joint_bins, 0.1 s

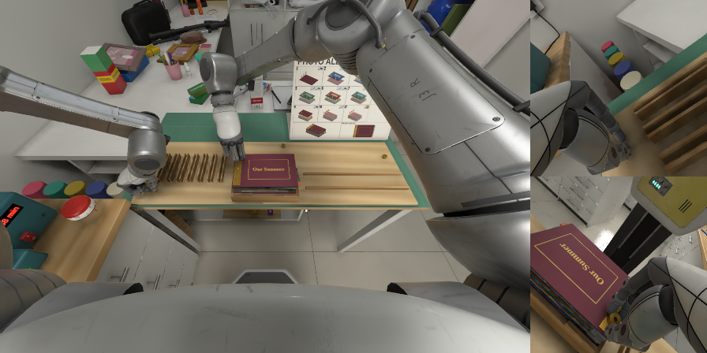R joints 109 13 -120 63 -23 88 35, 510 87 114, 0 0 -100, -98 -19 0, 12, tips 16 36 135, 26 64 136, 7 64 136, -11 43 71. L joints 98 70 -123 122 -108 83 -18, 431 386 24, 1 0 -100, 0 -100 0, 0, tips 17 -42 133, 18 -61 134, 7 -47 79, -11 -44 69. Torso joints 617. Base. Head 0 55. Camera 126 1 537, 57 0 -82, 0 -100 0

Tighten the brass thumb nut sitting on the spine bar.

127 135 129 136 135 115 147 0 128 131 126 127 127 127 128 127 127 128 128 128 128 128 128 128 128 128 128 8 128 128 128 128 128 128 128 128 128 128 128 128 128 128 128 128 128 128
